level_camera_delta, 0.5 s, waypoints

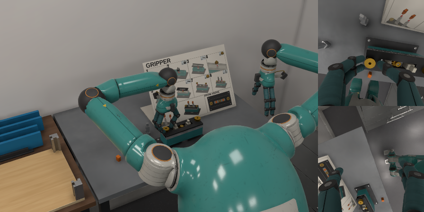R 415 872 1276, 0 100 -1, 20 -1 -98, 126, tips 0 -75 146, 12 74 147, -12 74 147. L 31 960 1222, 0 100 0, 82 0 57, 28, tips 0 23 145, 12 -22 146, -12 -22 146. Base. Camera 1060, 0 57 82, 100 0 0

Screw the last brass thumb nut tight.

R500500500i500500500 L498501501500371500499t500500500i500501500m500500500 B500500500
